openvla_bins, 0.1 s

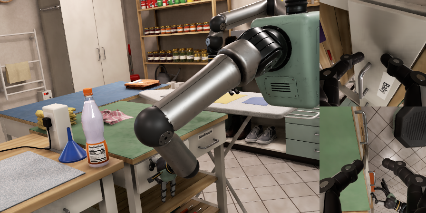R 251 -58 1564, 3 99 17, 73 9 -67, 28, tips 0 -24 145, 23 103 129, 0 22 147, -23 102 129. L -20 261 1339, -43 34 84, -46 -88 13, 25, tips 0 22 144, 23 -103 129, 0 -21 146, -23 -103 129. Base. Camera 1347, -10 -97 -24

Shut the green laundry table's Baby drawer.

128 128 128 128 128 128 58 128 128 128 128 128 128 128 128 128 128 128 128 127 128 129 128 128 128 54 128 128 128 128 128 128 128 128 128 128 128 128 128 128 128
